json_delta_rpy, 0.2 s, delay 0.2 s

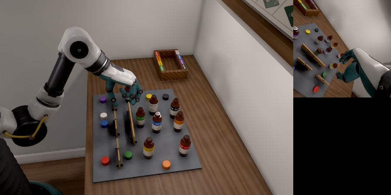R 531 -301 231, -6 -20 -98, 96 -28 0, 35, tips 15 22 124, 24 72 125, 6 73 125, -10 40 66, -22 39 59. Base. Camera 266 -774 735, 44 60 -67, 82 -57 3

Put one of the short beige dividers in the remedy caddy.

{"arm": {"position": {"x": -5.5, "y": -11.4, "z": -8.3}, "rotation": {"roll": -1.8, "pitch": 0.8, "yaw": -2.6}}}
